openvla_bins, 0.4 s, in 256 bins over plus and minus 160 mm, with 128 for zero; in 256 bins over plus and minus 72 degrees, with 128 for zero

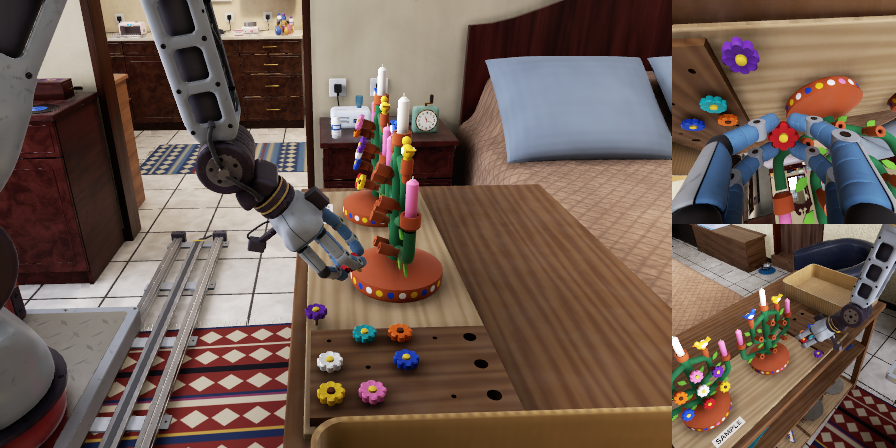R 19 58 828, 66 58 47, -9 -56 82, 9, tips 19 -13 145, 18 12 145, -18 13 145, -18 -14 145. Base. Camera 512, -1 -91 -42

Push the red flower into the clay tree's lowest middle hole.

125 110 161 119 142 105 0 128 129 127 128 128 128 128 128 128 128 129 128 128 128 128
